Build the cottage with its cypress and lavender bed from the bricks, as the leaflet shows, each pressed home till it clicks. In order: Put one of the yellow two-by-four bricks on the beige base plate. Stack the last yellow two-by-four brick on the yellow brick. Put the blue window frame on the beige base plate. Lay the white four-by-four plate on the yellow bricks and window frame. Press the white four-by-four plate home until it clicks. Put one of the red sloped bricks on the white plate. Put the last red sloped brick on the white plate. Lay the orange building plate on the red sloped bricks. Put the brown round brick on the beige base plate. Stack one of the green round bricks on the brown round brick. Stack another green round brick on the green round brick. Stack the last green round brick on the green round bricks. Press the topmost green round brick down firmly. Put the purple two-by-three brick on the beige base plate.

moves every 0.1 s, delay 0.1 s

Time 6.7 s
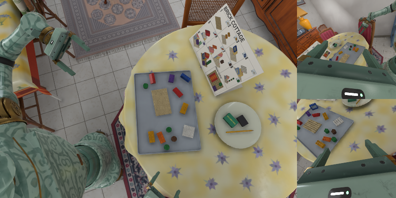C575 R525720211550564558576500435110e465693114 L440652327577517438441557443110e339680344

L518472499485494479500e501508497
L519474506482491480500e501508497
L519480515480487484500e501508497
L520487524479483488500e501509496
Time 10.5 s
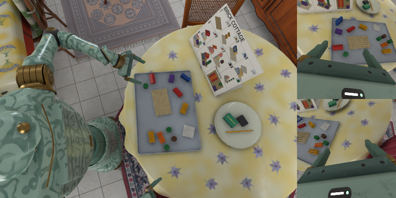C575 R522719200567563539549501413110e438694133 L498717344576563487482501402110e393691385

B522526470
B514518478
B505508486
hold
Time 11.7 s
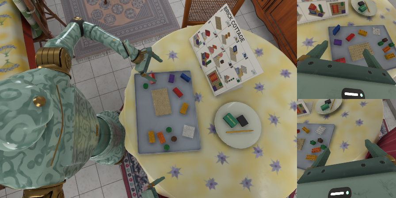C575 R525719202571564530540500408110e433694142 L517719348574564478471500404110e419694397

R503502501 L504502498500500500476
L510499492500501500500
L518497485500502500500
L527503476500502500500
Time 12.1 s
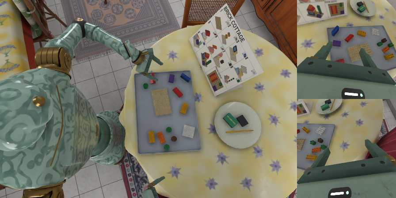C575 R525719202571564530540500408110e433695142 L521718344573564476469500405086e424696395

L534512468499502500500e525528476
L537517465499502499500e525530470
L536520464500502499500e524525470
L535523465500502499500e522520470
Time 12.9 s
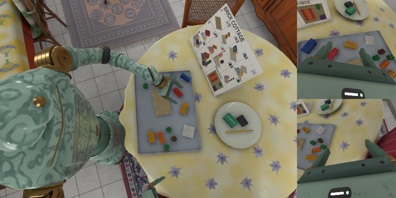C575 R525719202571564530539500408110e433695142 L549734313572563471462500407086e451715365

L531533470500502499500
L524530478500502499500
L516525486
L509518493499501500500
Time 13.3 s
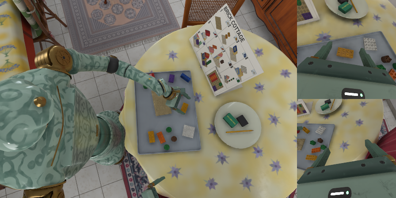C575 R525719202571564530539500408110e433695142 L558746303572562469460500408086e459716354

L505512498
hold
L502505500
hold
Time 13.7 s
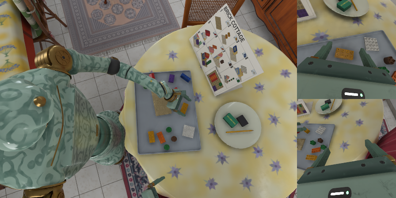C575 R525719202571564530540500408110e433695142 L559748302572562468459500409086e459716353

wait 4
L504505500
hold
hold
L503503500
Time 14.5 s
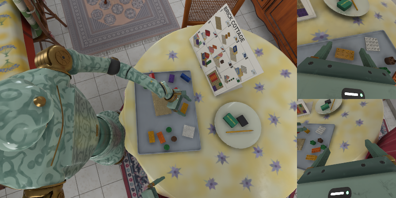C575 R525719202571564530540500408110e433695142 L560749302572562468459500409086e460716353

hold
hold
L500511500e491501511
L499517500e491499514
L500518501500500500500e490502511
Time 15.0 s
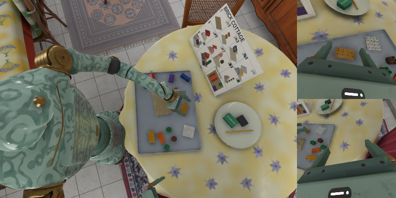C575 R525719202571564530540500408110e433695142 L559751302572562468459500409086e460715354

L501515501e489504507
L501511500
L502506499500500500460
L501504500500500500460
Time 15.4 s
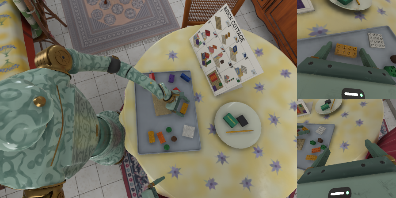C575 R525719202571564530540500408110e433694142 L558755303572562468459500409086e460715355

L501502501500500500460
L501502501
hold
L502504500500500501460
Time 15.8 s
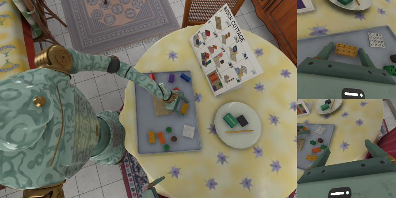C575 R525719202571564530540500408110e433695142 L558755303572562468460500409064e459715355

L502503500500500501490
L502503500500500500490
L503503500500500500490
hold
hold
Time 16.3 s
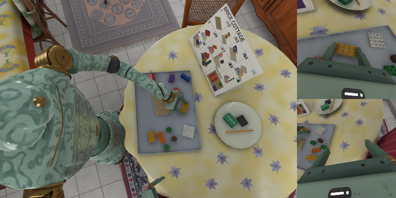C575 R525719202571564530540500408110e433695142 L558755303572562469460500408062e459715355

hold
L501493501500499500500
L497484503500496500500
L488481509500491500500
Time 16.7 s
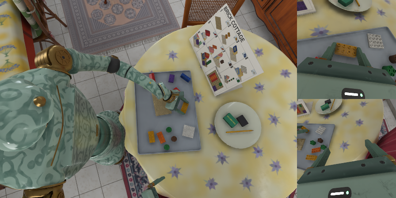C575 R525719202571564530540500408110e433695142 L558752303573562470461501408062e459715355

L478484515500486500500
L472488520500484500500
L469493523500483500500e454519500
L467498524500483500500
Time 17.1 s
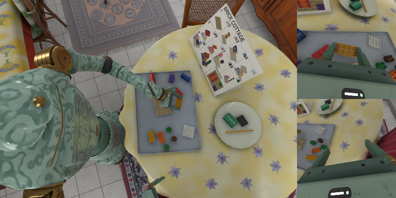C575 R525719202571564530540500408110e433694142 L545744311578562487483500401062e445722357

L466501523500483500500
L467504522500483500500
L470508520501483500500
L480513514501486501500
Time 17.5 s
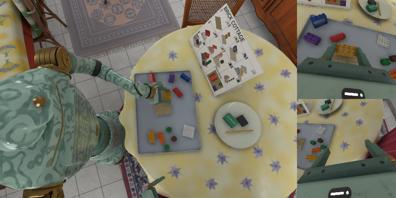C575 R525719202571564530540500408110e433694142 L532744320579561504505500400062e433726355

L490516508500490501500
L497514503500495500500
L500509501
L501505500
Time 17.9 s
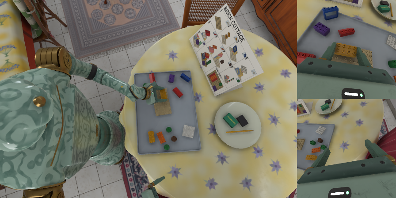C575 R525719202571564530540500408110e433695142 L527749323578561514518500402062e426728351

hold
hold
L501506500500501501500
L501509499
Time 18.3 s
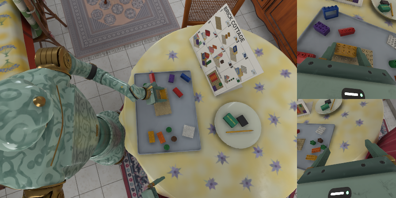C575 R525719202571564530540500408110e433695142 L527749323578561514517500401062e426728351

hold
L502504500501501500500
hold
L502502500500500500500
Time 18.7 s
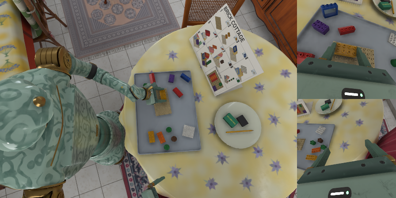C575 R525719202571564530540500408110e433695142 L527751323578562513516501401062e426728352

hold
L501502500
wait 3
L501503500
L501504501499500500500
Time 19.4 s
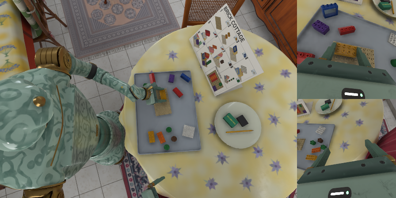C575 R525719202571564530540500408110e433695142 L527751323578562513516501401062e426728352

L502505500
L502507500
L502508499
L502509500
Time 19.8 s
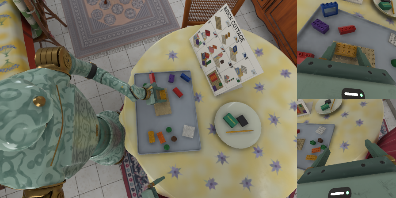C575 R525719202571564530540500408110e433694142 L527752323578561513516500401062e426728352

L502514500500500502500
L503517500
L503517500499500503500
hold
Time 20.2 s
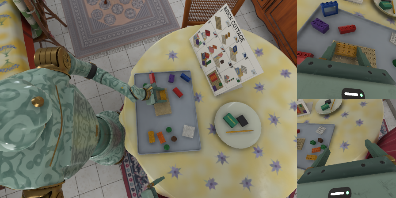C575 R525719202571564530540500408110e433695143 L527753323578561513516500401062e426728352

hold
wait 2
L502509500500500502500
L502504500500500501500e486502499
L502502500500500500500
